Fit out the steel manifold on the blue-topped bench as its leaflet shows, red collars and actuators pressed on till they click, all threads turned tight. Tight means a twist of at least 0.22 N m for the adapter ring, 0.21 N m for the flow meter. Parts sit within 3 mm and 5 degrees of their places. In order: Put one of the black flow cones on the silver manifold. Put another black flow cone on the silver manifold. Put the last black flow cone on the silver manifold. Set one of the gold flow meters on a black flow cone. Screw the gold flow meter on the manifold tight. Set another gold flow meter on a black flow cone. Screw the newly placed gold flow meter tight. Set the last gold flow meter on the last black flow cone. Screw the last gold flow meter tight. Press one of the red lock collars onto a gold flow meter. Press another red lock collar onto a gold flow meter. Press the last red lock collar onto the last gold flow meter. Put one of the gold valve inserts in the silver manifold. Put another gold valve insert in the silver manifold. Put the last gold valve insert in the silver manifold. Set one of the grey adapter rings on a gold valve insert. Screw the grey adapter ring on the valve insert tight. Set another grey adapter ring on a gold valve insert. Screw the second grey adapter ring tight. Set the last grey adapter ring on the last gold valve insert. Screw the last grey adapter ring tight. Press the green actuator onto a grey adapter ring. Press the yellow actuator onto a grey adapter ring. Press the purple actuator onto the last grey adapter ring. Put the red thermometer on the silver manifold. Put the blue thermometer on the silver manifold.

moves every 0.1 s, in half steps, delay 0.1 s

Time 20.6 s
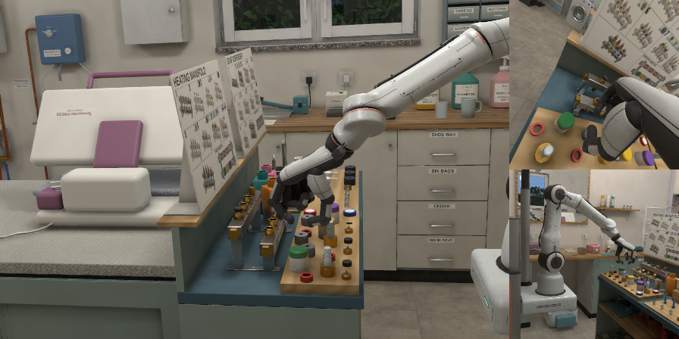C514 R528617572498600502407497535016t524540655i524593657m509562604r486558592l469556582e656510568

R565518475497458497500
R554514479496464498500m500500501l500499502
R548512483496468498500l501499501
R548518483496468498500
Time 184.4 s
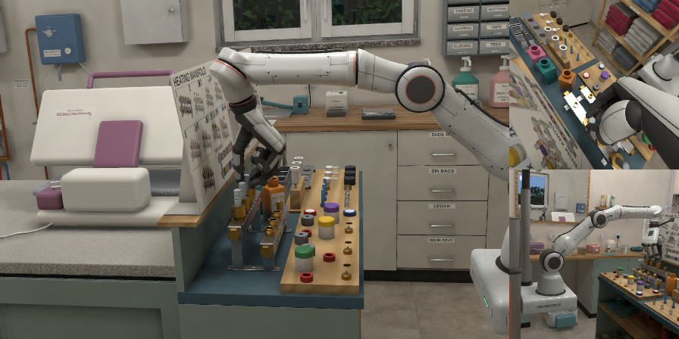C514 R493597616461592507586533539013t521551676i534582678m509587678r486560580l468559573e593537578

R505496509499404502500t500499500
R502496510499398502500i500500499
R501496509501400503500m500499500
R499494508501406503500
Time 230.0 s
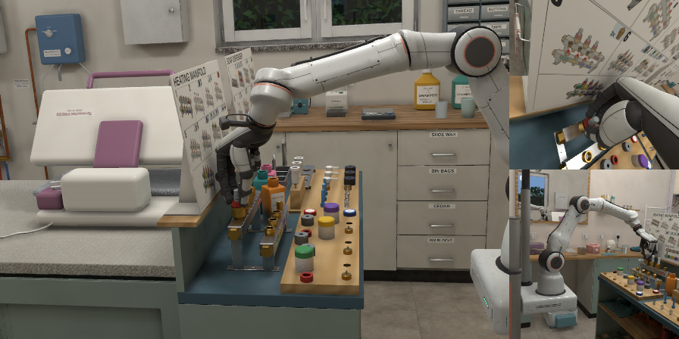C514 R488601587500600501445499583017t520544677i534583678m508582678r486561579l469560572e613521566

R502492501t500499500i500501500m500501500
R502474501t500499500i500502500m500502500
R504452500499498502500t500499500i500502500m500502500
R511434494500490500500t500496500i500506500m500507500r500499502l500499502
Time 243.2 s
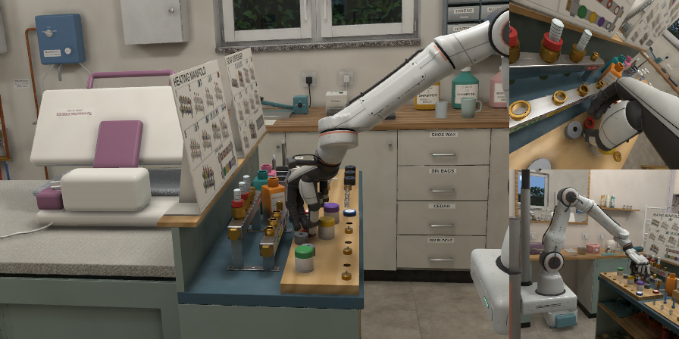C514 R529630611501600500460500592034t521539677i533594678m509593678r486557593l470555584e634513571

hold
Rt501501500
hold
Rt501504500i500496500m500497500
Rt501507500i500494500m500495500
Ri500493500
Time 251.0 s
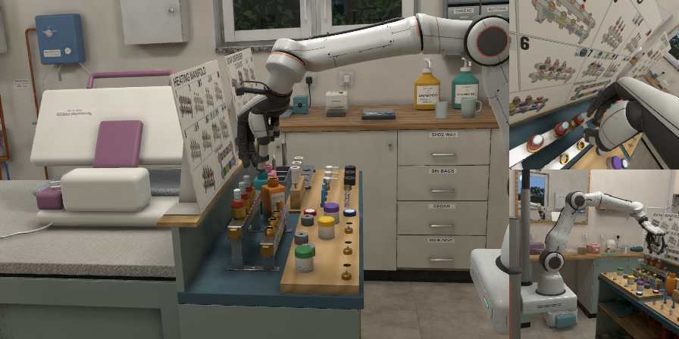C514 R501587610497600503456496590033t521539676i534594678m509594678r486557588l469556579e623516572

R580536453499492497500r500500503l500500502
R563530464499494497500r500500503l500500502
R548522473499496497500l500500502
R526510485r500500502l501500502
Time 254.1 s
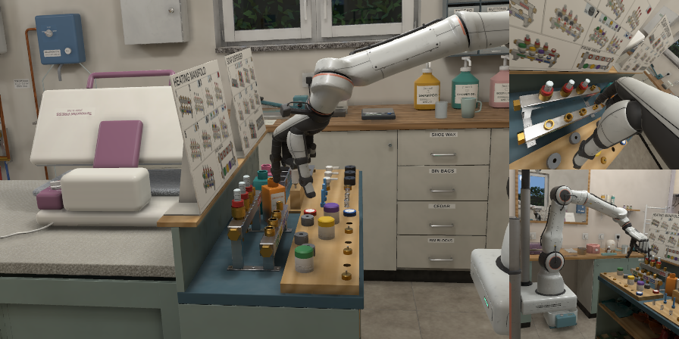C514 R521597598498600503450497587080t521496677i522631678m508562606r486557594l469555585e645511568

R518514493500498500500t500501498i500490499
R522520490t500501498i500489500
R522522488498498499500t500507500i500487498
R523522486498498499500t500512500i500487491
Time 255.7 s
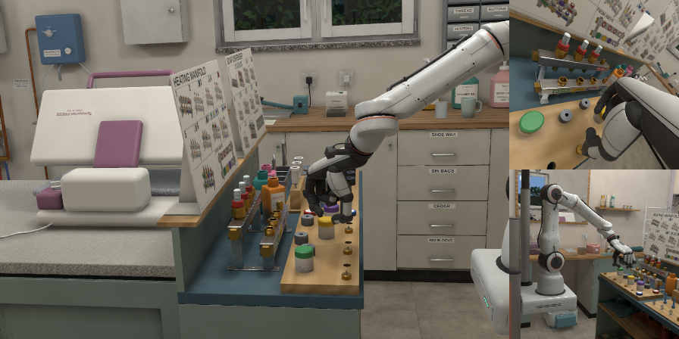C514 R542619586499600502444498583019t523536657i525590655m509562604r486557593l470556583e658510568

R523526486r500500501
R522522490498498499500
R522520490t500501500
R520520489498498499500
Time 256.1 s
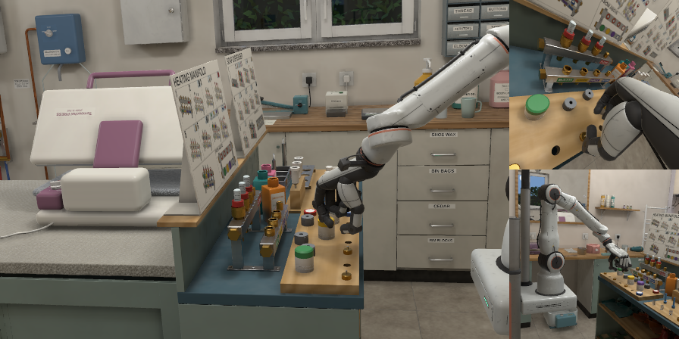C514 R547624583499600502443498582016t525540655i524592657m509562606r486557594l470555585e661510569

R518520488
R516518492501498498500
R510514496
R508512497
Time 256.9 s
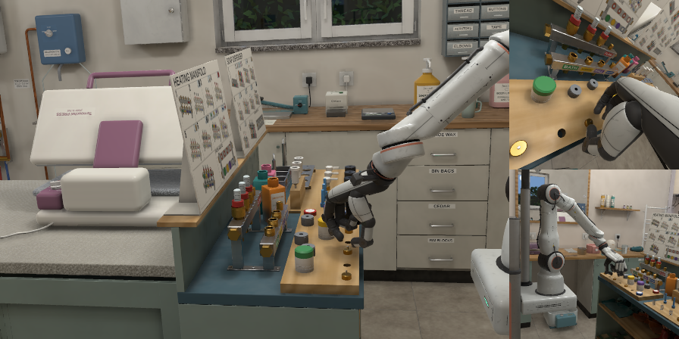C514 R551631581500600502441498581016t524540655i524592657m509562606r486557594l470555585e660510569

hold
hold
hold
R501512503
R501526503499500502500
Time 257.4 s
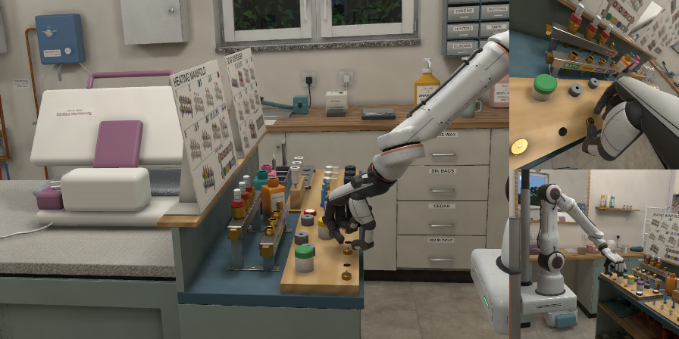C514 R552632580500600502441499581016t524540655i524592657m509562606r486557594l470555585e660510569

R502530501
R503524499
R500514500
hold
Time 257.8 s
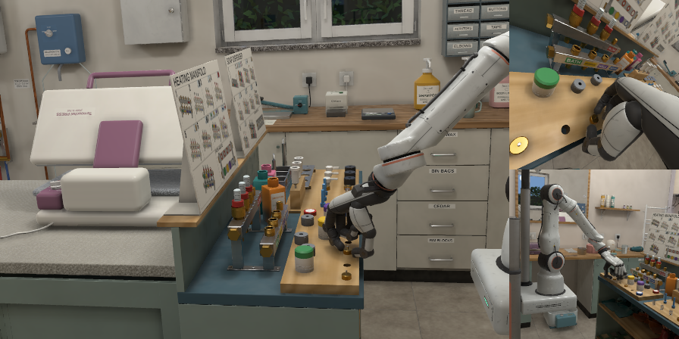C514 R552637581499600501442498581016t524540654i524592656m509562606r486557594l470555585e657510568

Ri500501501
Rt500501501
Rt500502501
Rt500505501
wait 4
Rt500501499i500498499
Rt501508497i501491497m500500496r500501497l500501497
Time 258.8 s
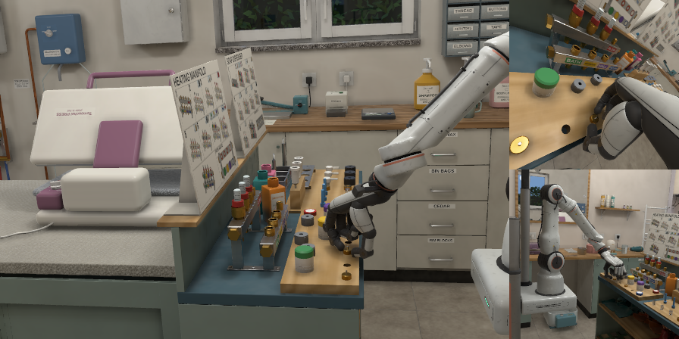C514 R552637580499600501442498581014t524543655i524593656m509562606r486557594l470555585e657510568

Rt502515494i503485494m500499495r500500496l501500496
Rt502516494i503483494r500500496l501501496
R502504496t501512495i503484494m500500495r500500496l501501496
R501496498t502512496m500500495r500500496l501501496
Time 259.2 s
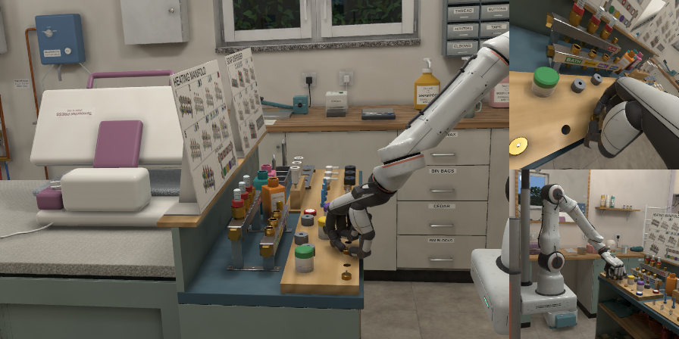C514 R552638581499600501442498581003t525550652i526586653m509561601r486557590l470556581e656510568

R501490498t502513495i502487495r500501496
R500476500t501514494i502485494m500500496r500501496l500501497
R497462501t501515494i502484494m500500496r500501496l500501497
R477456503500504500500
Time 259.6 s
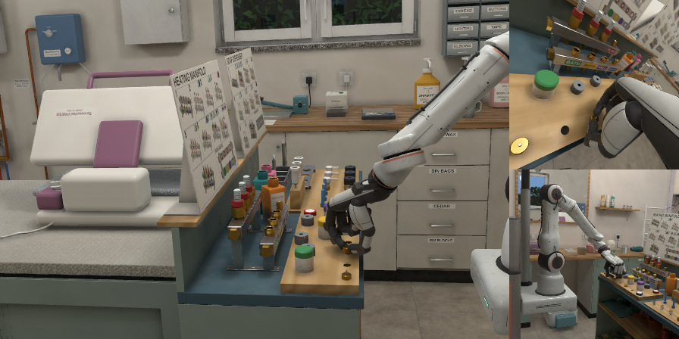C514 R551633580499600502441498581002t525550653i525586655m509561594r486558584l470558576e660510569

R450456505498510499500t502516493i503484493m500501496r499501496l500501497
R421454508499516497500
R398454509499520497500
R388454509498522499500t502516492i503484492m500502498r500502499l500501499
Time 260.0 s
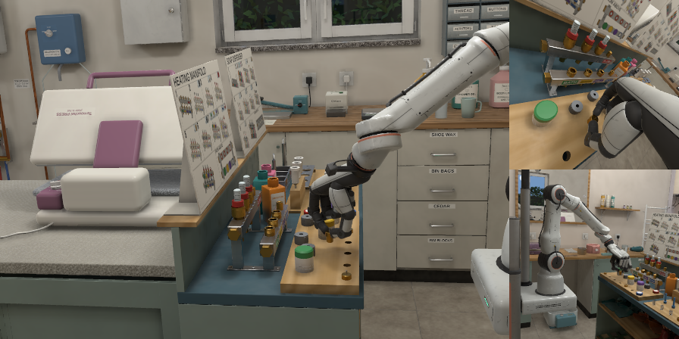C514 R538624581500600501449499586003t525550654i525585656m509562590r486559580l469559573e652510568

R388454509500522500500
R397454509500520500500
R407460509499516502500
R432478506501512503500
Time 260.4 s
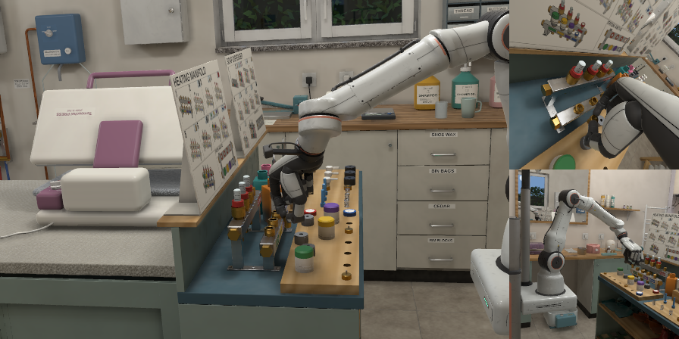C514 R515615583502600500464501593004t525550654i525585656m509564589r486560580l469560572e630514565

R459496505501508503500
R484500502
hold
hold
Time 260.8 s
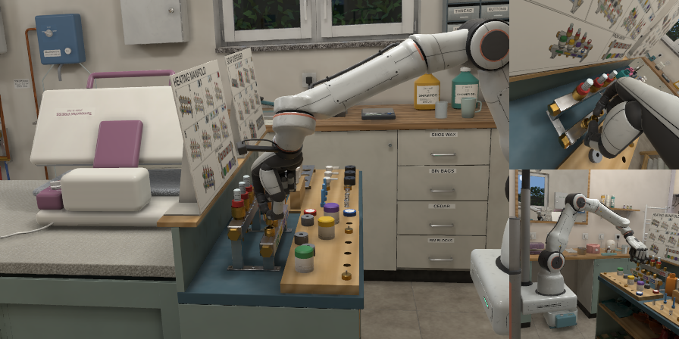C514 R506613584501600500468500595004t525550654i525585656m509564589r486560580l469560572e619518564

R502498501
R502500501
R502506501502500501500
R503514503503500499500
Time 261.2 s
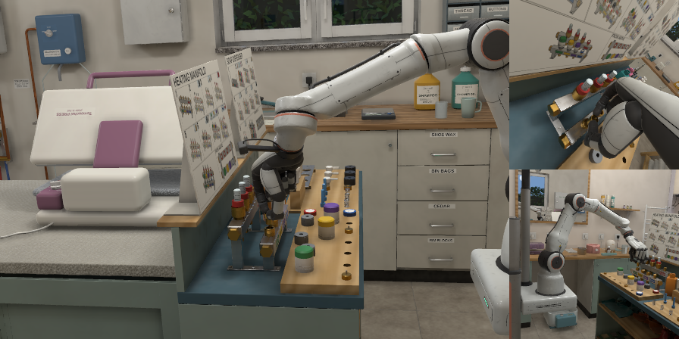C514 R506614584501600500468500595004t525550654i525585656m509564589r486560580l469560572e619518564

R503516503
R502516501
R502518501
R504522502
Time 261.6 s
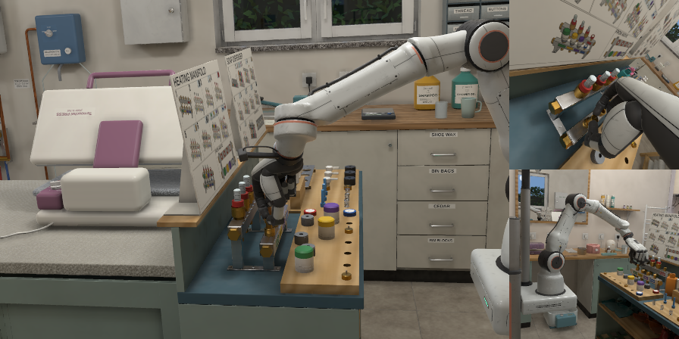C514 R506618584501600501468499595004t525550654i525585656m509564589r486560580l469560572e618519564

R504512502
hold
hold
R502498501t501508496i501492496
R502498501500498500500t500499500i500499500
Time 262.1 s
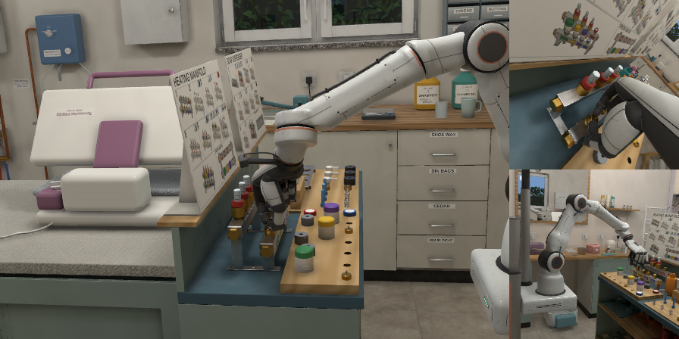C514 R506620584501600501468499595004t525550654i525585656m509564589r486560580l469560572e617519564

Ri500501500
R504494502500498500500t500498500i500502500
R504476502t500498500i500502500
R508460497t500497500i500503500
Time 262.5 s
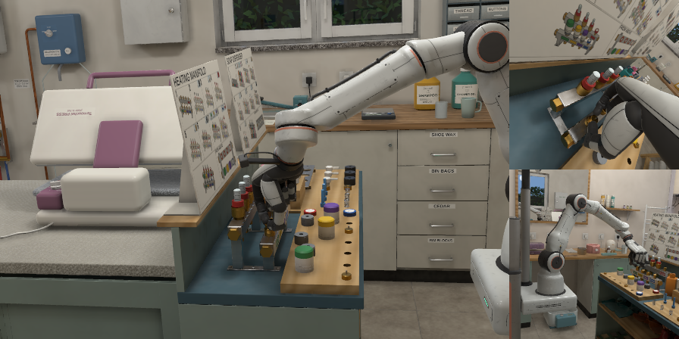C514 R507619584502600501467499594007t525548654i525587656m509564589r486560580l469560572e618518564

R527466477t500494500i499505500m500498506r500499502l501497503
R549490456499498502500m500497510r500497509l500498504
R565514438t500496500m500497511l501497508
R575528430m500500509r500499505l500500505
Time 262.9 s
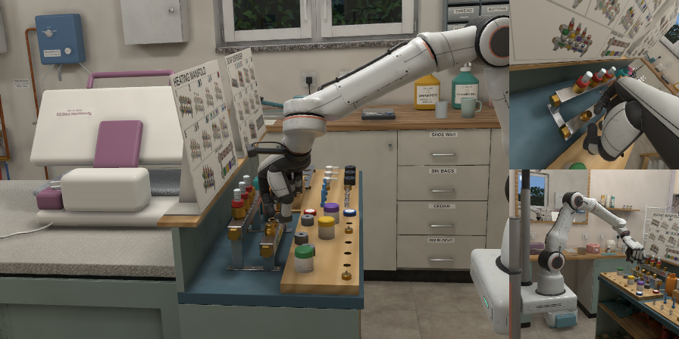C514 R514614577500600501466499594013t525542654i524592656m509561596r486558585l469557576e627515563

R577534426m500501507r500500503l501499503
R579536427500498500500r500500503l500500502
R578536429l500500502
R578536429r500500503l500500502
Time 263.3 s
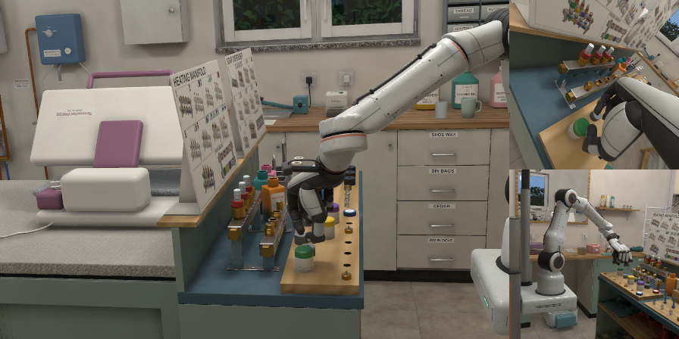C514 R530622561499600502465497594015t524541654i524593656m509562604r486557590l469556581e636513561

R569532434r500500503l501500502
R561530443m500500501l501500502
R541528463l501500502
R520526483496498498500l500499502
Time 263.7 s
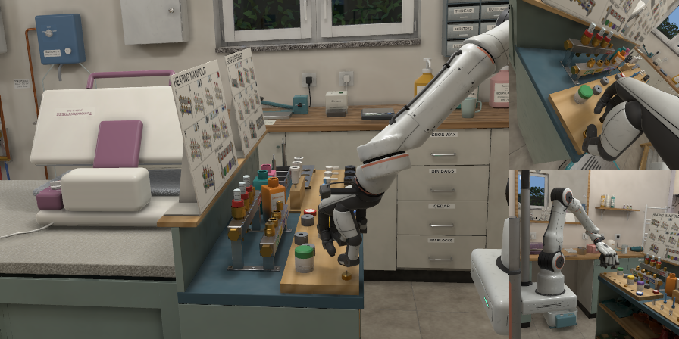C514 R544629548499600503465497594015t524541654i524593656m509561605r486557594l470556583e639512559

R509516495
R503506499
hold
Rl501500500
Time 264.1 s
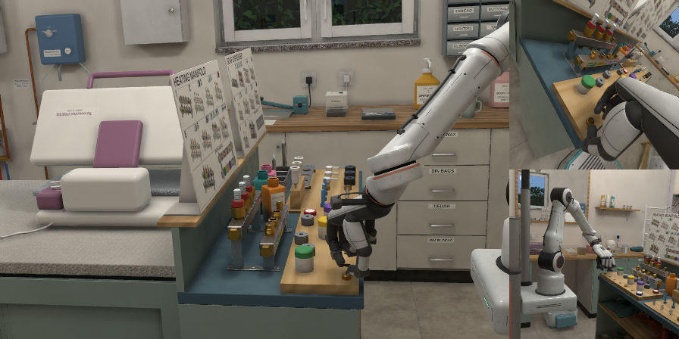C514 R546632546499600501464498593015t524541654i524593656m509561605r486557594l469555585e639512559

R501498503
hold
R501498503
R501498503
hold
R501498503
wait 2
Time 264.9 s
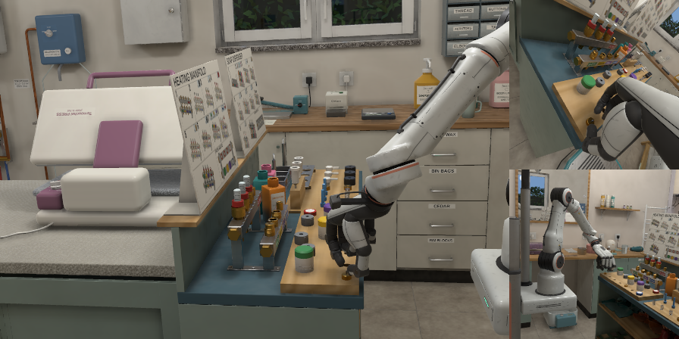C514 R546632546499600501464499593015t524541654i524593656m509561605r486557594l470555585e639512559

R501512503
R501524503503500499500
R501530503
R502524501500500500500
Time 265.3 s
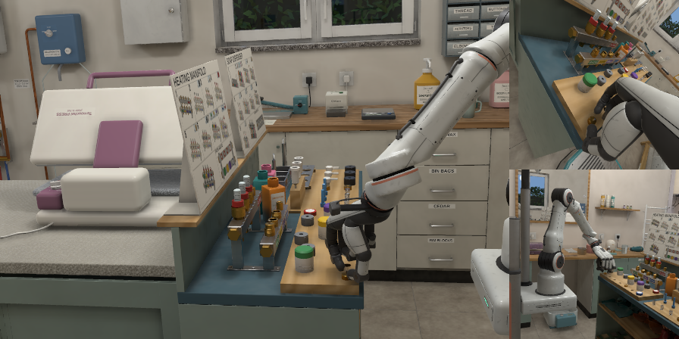C514 R546636547500600502464498593015t524541654i524593656m509561605r486557594l470555585e636513557

R504514502
Rt500500501i500500501
hold
Rt500501501l500500499
Rt500504499i500497499m500500497r500500497l500501497
Rt500510497i501491497m500499495r500500496l501500496
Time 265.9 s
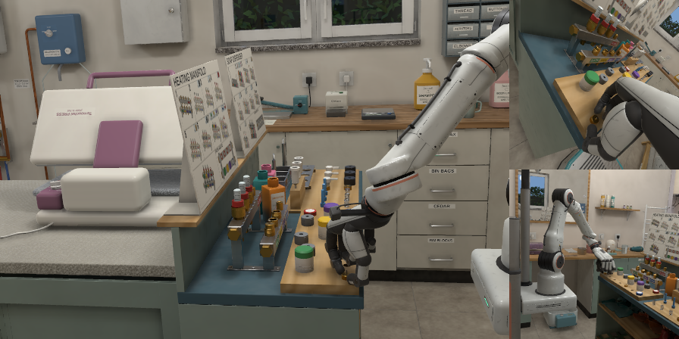C514 R546637547499600502465498593015t525541654i525593655m509561605r486557594l470555584e636513557

Rt501516494i502485494r500500496l501501496
Rt502516495i503486495m500500495r500500496l501501496
R501500503t502513496i502489496m500500495r500500496l501501496
R501496503i502488496r500500496
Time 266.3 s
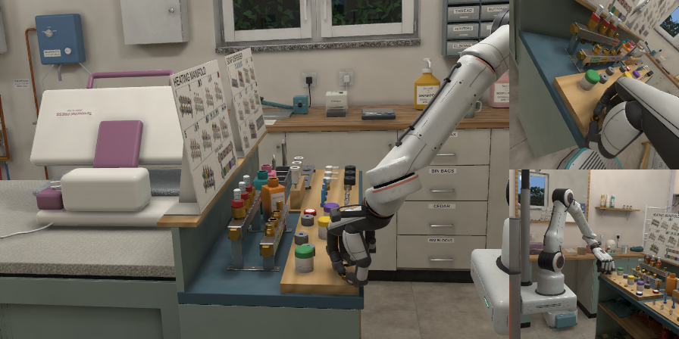C514 R546638546500600502464498593004t525548651i526586653m509561600r486557589l470556580e636513557

R501490503t502514495i502487495m500500496r499501496l500501497
R501478503t501515494i502485494m500500496r499501496l500501497
R498466504t502516493i503484493m500500496r499501496l500501497
R491462516m500501497r500501497l500501497
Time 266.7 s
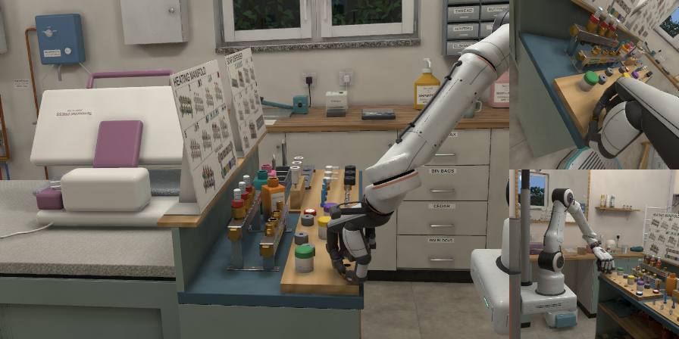C514 R546634547500600502464498593003t525550653i525586655m509561593r486558583l470558575e638512559

R480462533
R463464558t502517492i502484492m500502498r500502498l500501498
R449468576
R441468588
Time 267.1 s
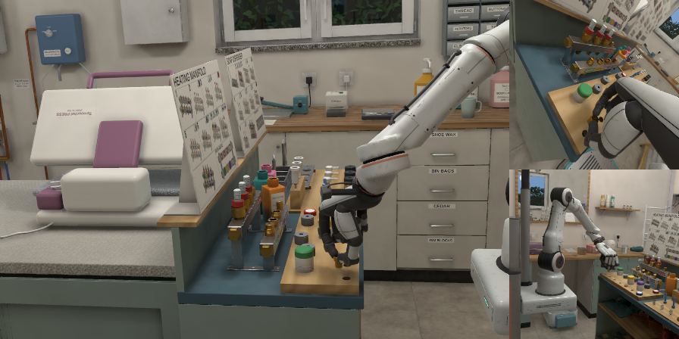C514 R540627556500600502464499593003t525549654i525585656m509563590r486559580l469559572e639512562

R439468589500500500500m500501499r499502499
R438466591
R438466591
R441466590501500503500
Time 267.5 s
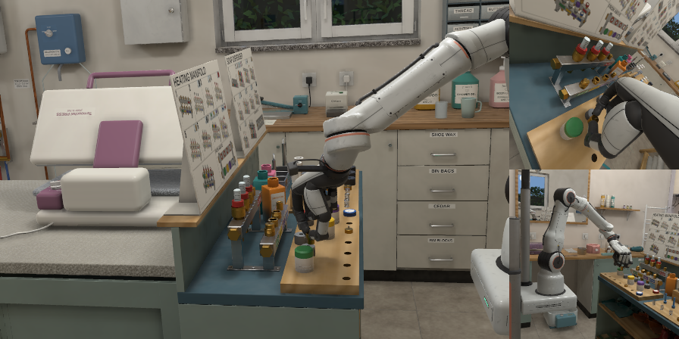C514 R526620575502600500464500593004t525550654i525585656m509564589r485561579l469559572e633513564

R441466588
R444468583
R450474572501502503500
R466488551
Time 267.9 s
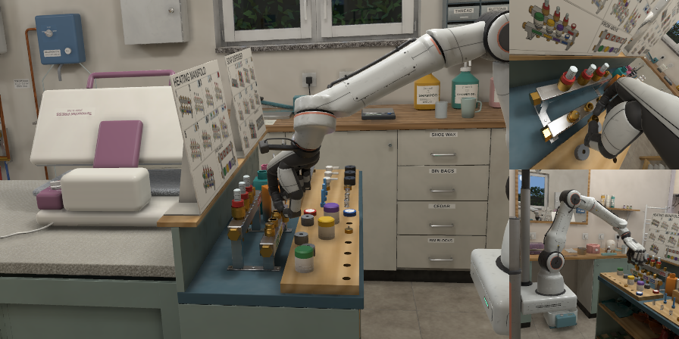C514 R513613593502600500464501593004t525550654i525585656m509564589r485561579l469559572e625515568

R481502529
R493504512
hold
R503498499
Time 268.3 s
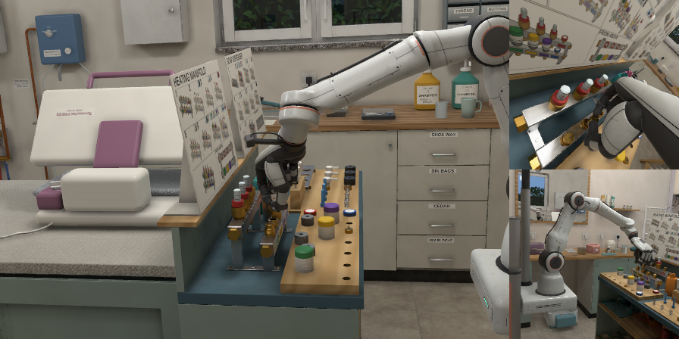C514 R509613599501600500465501594004t525550654i525585656m509564589r485561579l469559572e623516569

hold
hold
hold
hold
R501498498
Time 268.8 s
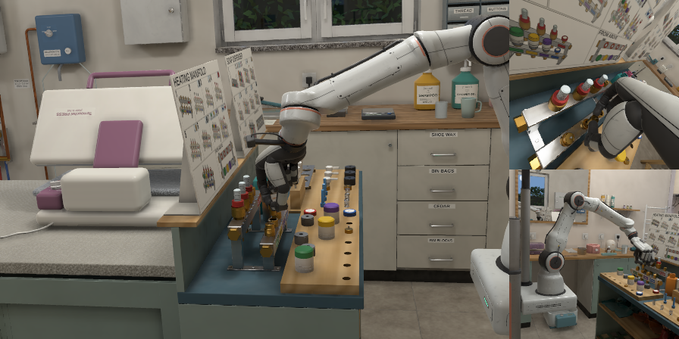C514 R509613599500600500465500594004t525550654i525585656m509564589r485561579l469559572e623516569

hold
R503498499
hold
hold
R504506502499500502500
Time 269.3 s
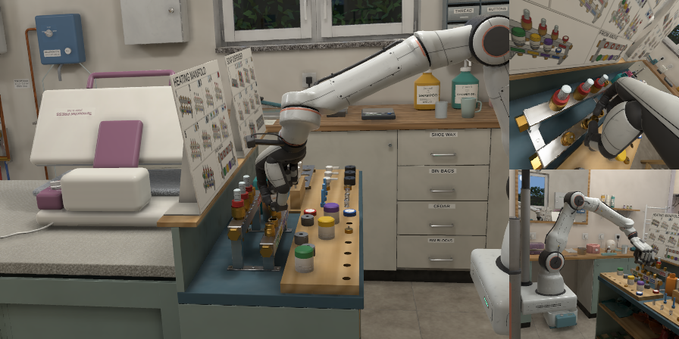C514 R509613598500600500465500594004t525550654i525585656m509564589r485561579l469559572e623516568

R504514502498500506500
R504516502
R504514502
R502518501
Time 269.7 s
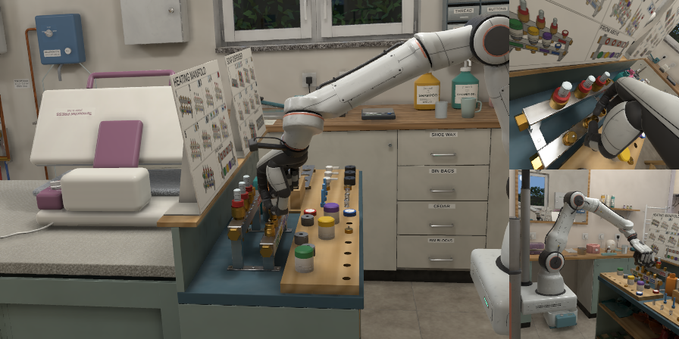C514 R509617598498600499465500594004t525550654i525585656m509564589r485561579l469559572e623516569

R502520501
R502512501
hold
hold
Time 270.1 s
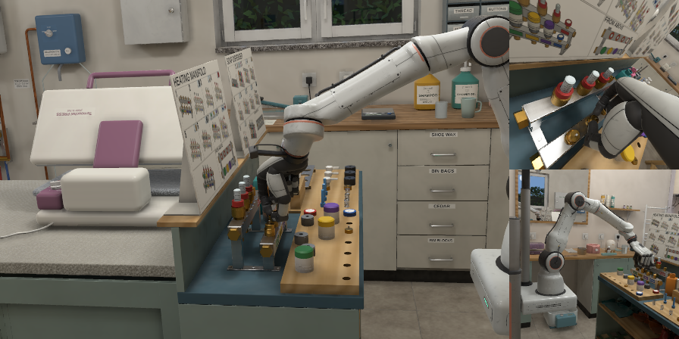C514 R509620598498600499465500594004t525550654i525585656m509564589r485561579l469559572e622516569

R502498501500498500500t501513495i502487494
Rt501504498i501495498
R502498501500498500500t500499500i500501500
R504494502t500498500
R508478501t500498500i500502500
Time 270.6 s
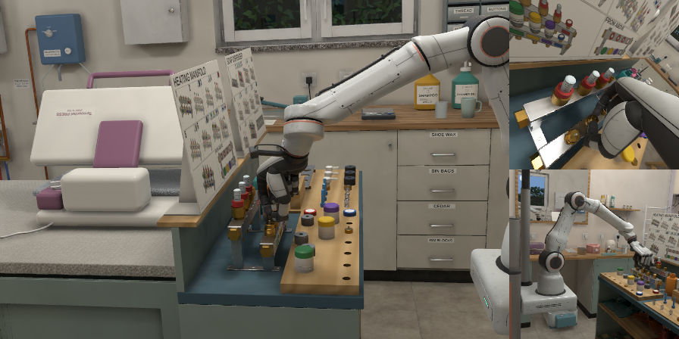C514 R509620598498600499464500593006t525548654i525586656m509564589r485561579l469559572e623516569

R517466505500506500500t500498500i500502500
R546478515500518500500t500494500i499506500m500499504r500499502l500499502
R575502523500528500500t500494500m500498509r501495505l501496504
R596514529501536498500m500497511r500497508l500499506
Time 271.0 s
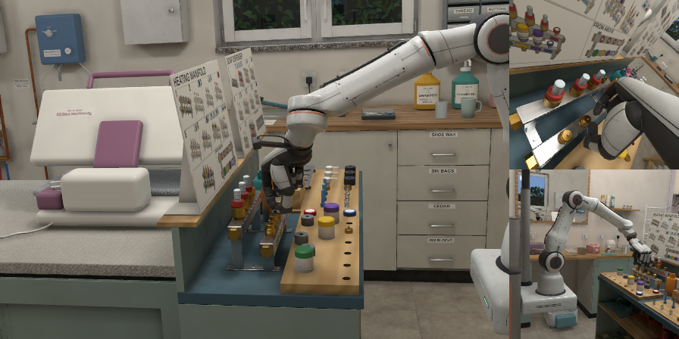C514 R516616601498600499472500596012t524544654i525591656m509563591r486560581l469559573e629514569

R603514533502540496500t500498501m500499510r500499505l501499504
R609514535502542496500i500500501m500500507r500500504l501499508
R607516534502542496500r500500503
R606518532502544496500m500501502r500500503l501499505
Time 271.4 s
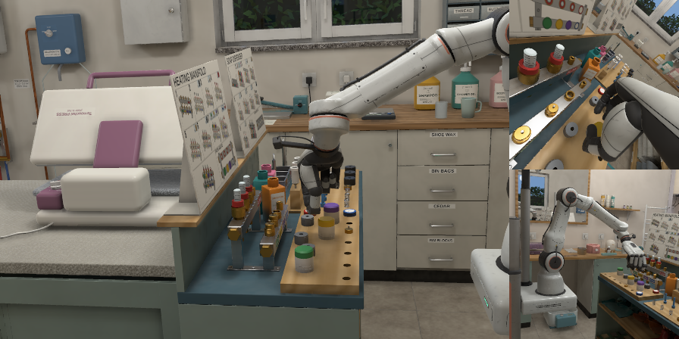C514 R538619608498600501502499600015t524541655i524593656m509561604r486557588l470556581e639512569

R598520530500540494500m500501501r500500503
R574534525500530494500r500500503l500500501
R544550514502518496500m500500501r500500503
R519550506
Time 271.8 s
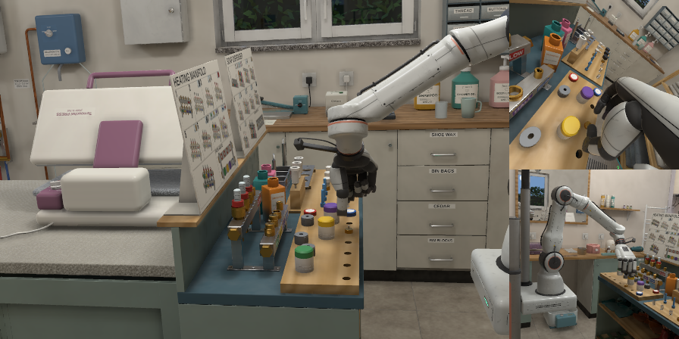C514 R556625613499600501527499596015t524541655i524593657m509562605r486557592l470555584e642511570

R506538500
R502520501r500500501
R502504501
hold
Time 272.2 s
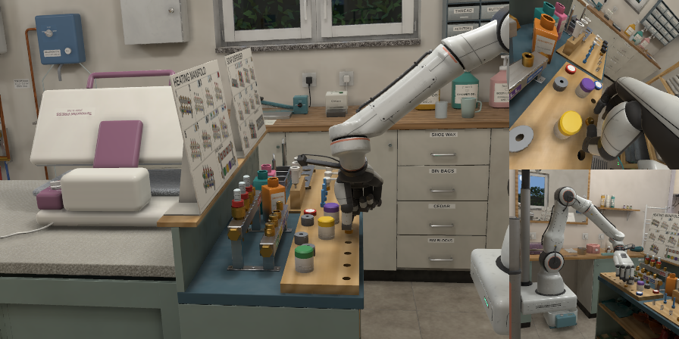C514 R557632614501600502528498596015t524541655i524593657m509562605r486557593l469555584e638512570

hold
R502512501
R502526501
R502530501
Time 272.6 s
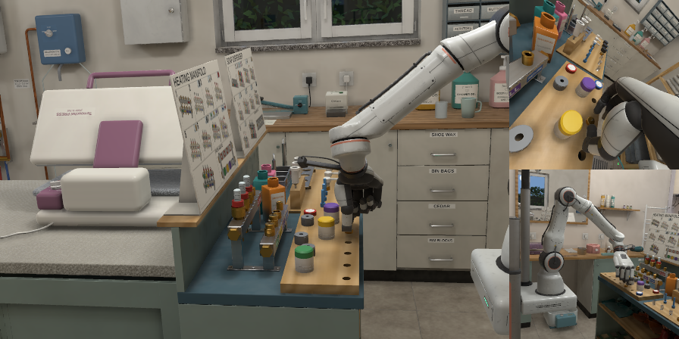C514 R557635614501600502528498596015t524541655i524593657m509562605r486557594l469555584e637512570

R502522501500502500500
R502512501
hold
R503508499
hold
Rt500502500i500498501
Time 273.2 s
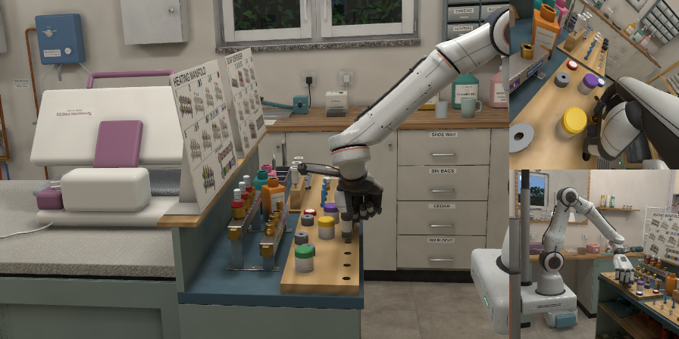C514 R557637614500600502529498596015t524541654i524593656m509562605r486557594l469555584e635512570

Rt500504500i500496500
hold
Rt500504500
R501508498i500496500
Ri500496501
Rt500501499i500498499
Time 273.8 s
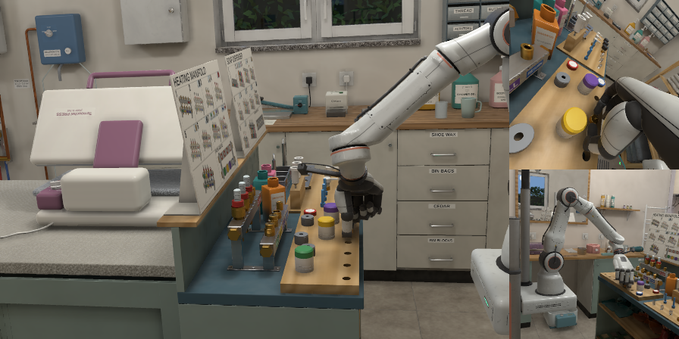C514 R557637614500600502529498596011t524544654i525591656m509562605r486557594l469555584e635512570

Rt501508497i501491497m500500496r500500497l501501497
Rt502515494i503485494m500499495r500500496l501501496
Rt503516494i503484494r500500496
Rt502514495i502486495m500500495r500500496l501501496
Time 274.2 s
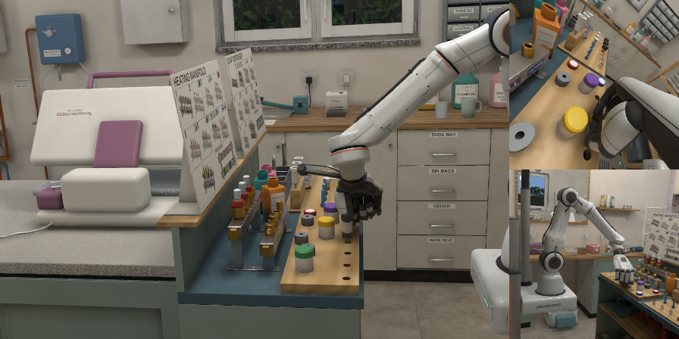C514 R557637614501600502529498596003t524549652i526585654m509561601r486557590l470556581e635513570

R502498501r500500496
R502490501t502515494i503485494m500500496r500501496l501501497
R502472501t502516493i503484493m500500496r500501496l500501497
R502452501
